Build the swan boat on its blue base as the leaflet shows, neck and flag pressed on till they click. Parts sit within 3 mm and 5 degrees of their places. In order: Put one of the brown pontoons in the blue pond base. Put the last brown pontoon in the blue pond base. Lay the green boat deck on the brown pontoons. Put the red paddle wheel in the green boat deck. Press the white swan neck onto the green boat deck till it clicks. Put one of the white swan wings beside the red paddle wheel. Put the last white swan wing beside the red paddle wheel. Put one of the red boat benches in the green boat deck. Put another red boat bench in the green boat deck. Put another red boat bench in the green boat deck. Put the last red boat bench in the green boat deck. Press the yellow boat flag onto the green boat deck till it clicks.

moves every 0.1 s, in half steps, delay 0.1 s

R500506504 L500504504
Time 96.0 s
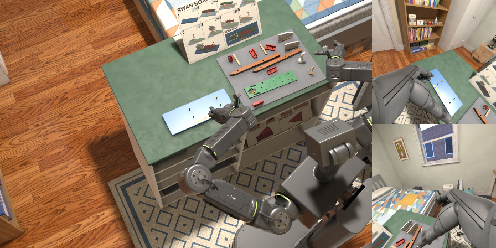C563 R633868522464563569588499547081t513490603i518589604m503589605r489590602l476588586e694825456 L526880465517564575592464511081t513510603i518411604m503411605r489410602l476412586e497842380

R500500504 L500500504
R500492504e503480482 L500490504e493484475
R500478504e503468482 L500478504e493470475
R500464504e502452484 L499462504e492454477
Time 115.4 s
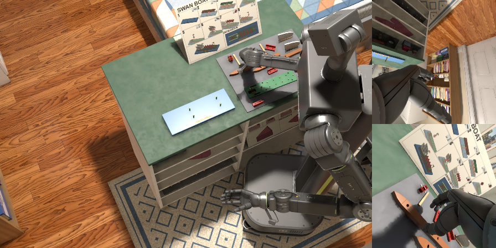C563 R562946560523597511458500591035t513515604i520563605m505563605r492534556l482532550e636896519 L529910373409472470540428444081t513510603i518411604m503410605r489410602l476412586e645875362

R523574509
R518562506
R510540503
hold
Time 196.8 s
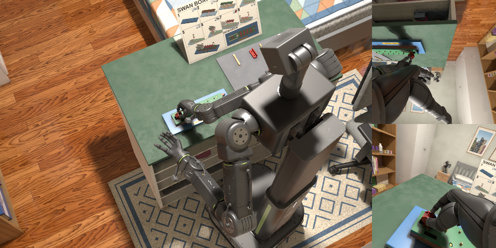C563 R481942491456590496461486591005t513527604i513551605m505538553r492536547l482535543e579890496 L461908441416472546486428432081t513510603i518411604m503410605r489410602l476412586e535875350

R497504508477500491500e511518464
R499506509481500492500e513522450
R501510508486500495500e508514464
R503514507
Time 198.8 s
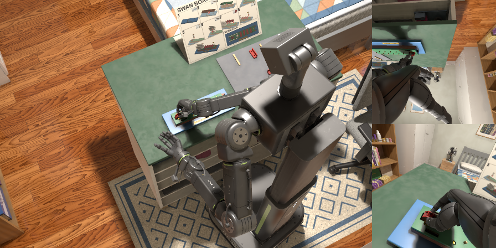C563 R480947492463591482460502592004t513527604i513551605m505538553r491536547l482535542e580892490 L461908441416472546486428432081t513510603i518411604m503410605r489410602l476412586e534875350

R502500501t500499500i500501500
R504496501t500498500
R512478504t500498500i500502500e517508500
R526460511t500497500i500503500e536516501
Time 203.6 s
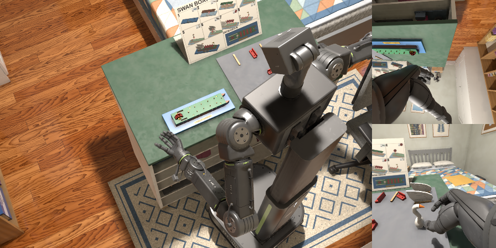C563 R641947569432573502503499600014t513521604i513558606m505536563r492534556l482532550e673853512 L462907441416472546487428432081t513510603i518411604m503410605r489410602l476412586e534875350

R496508499
hold
R497516498
hold
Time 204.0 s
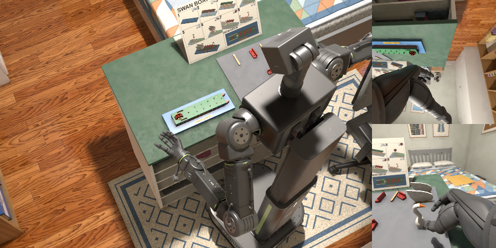C563 R641947569432573502503499600014t513521604i513558606m505536563r492534556l482532550e673853512 L462907441416472546486428432081t513510603i518411604m503410605r489410602l476412586e535875350

hold
hold
hold
R493510500500504500500t500495500i500505500
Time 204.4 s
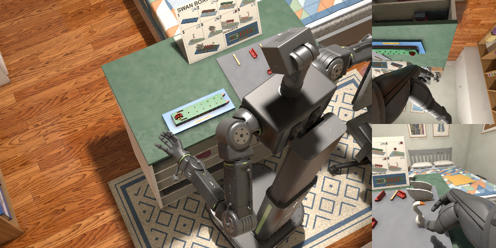C563 R640948569432573502503499600014t513521604i513558606m505536563r492534556l482532550e672854511 L461908441416472546486428432081t513510603i518411604m503410605r489410602l476412586e534875350

R485528497500508500500t500492500i500508500
R471542499500510500500
R464550499500510500500
R464548502500508500500
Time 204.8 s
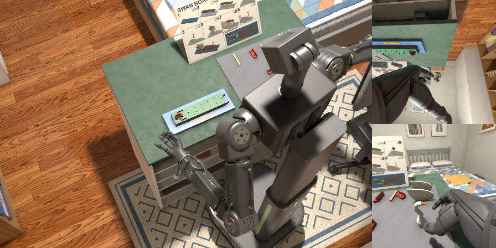C563 R639950569432573505506499600023t513514604i513565606m505536563r492534556l482532550e672856510 L462907441416472546486428432081t513510603i518411604m503410605r489410602l476412586e535875350

R472532502
R484522501
hold
hold
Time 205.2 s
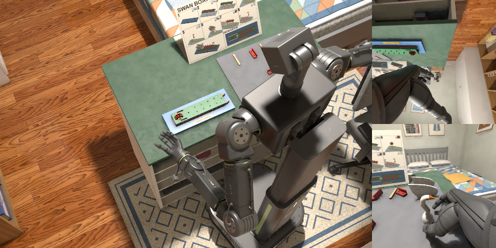C563 R634955569432573507509500600025t513513604i513566606m505536563r492534556l482532550e670862508 L461907441416472546486428432081t513510603i518411604m503410605r489410602l476412586e535875350

hold
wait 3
R503510500
hold
hold
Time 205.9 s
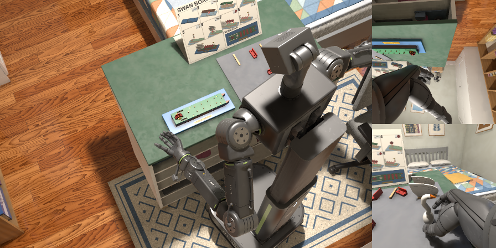C563 R633956569432573507510500600025t513513604i513566606m505536563r492534556l482532550e670862508 L461907441416472546486428432081t513510603i518411604m503410605r489410602l476412586e535875350

hold
hold
R491518499
R484524501
R484524501
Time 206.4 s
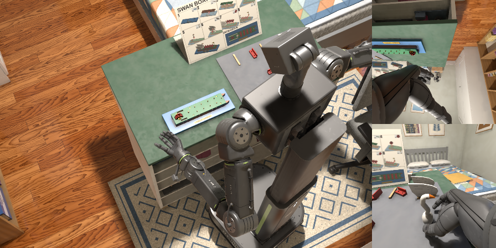C563 R634956570432573507510499600025t513513604i513566606m505536563r492534556l482532550e669863508 L461907441416472546486428432081t513510603i518411604m503410605r489410602l476412586e535875350

R490518500
hold
hold
hold
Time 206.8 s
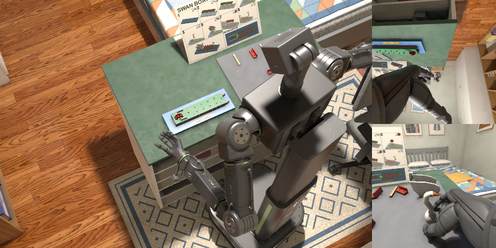C563 R632958570432573507510499600025t513513604i513566606m505536563r492534556l482532550e668865508 L461907441416472546486428432081t513510603i518411604m503410605r489410602l476412586e535875350

Rt500506500i500495500
hold
Ri500495500
Rt500504500i500495500
Rt500504500i500494500
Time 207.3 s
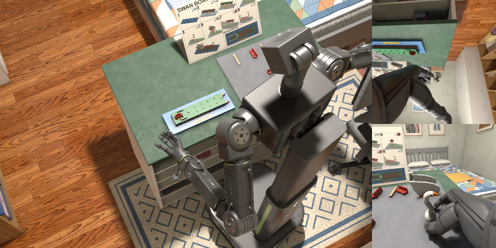C563 R632958570432573507510500600017t513519604i513561606m505536563r492534556l482532550e668865508 L461907441416472546486428432081t513510603i518411604m503410605r489410602l476412586e535875350

Rt500504500i500494500
Rt500504500i500494500
Rt500502499i500497499
Rt501507498i501493497m500500498r500500498l501501499
Rt501511497i502489496m500500497l501500498
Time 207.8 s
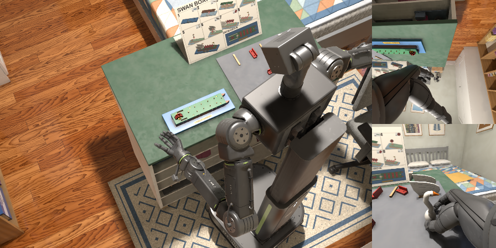C563 R632958570432573507510499600012t513521605i513556606m505536563r492534556l482532550e668865508 L461907441416472546486428432081t513510603i518411604m503410605r489410602l476412586e535875350

R498498499i501490497r500500497l501500498
R498476499m500500497l501500498
R486452492m500500497r500500498l501500498
R461430480t501511497r500500498l500500498
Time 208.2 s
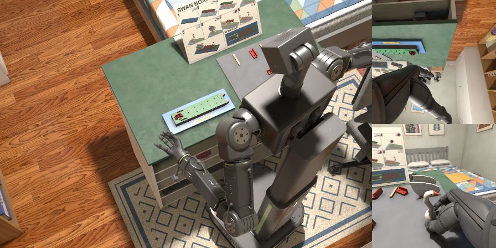C563 R632956570432573507510500600011t513522604i513555605m506536559r492534553l483533548e669863508 L461907441416472546486428432081t513510603i518411604m503410605r489410602l476412586e535875350

R429432462500500500500i502489497m500500497r500500498l500500498
R400448447r500500498l500500498e531480459
R380470438m500500497r500500498e515508464
R369478435r500500498l500501498
